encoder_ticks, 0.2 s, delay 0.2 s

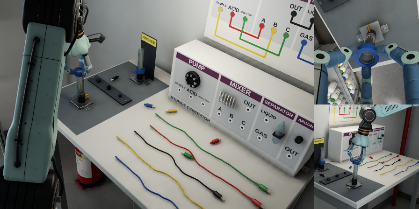R joints -62 26 84 -11 58 -165, 273 499 1013, 8 11 -99, -62 -77 -13, 34, tips 0 -25 146, 22 13 146, -22 12 146. Torso joints 228. Base. Camera -63 -459 1641, 47 64 -61, 84 -53 8
1344,2343,3004,1921,2712,171,34,0,-25,146,22,13,146,-22,12,146,228,0,0,2048

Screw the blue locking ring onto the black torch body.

1347,2397,2917,1936,2819,155,19,0,-5,137,-4,-2,131,2,-2,132,228,0,0,2048
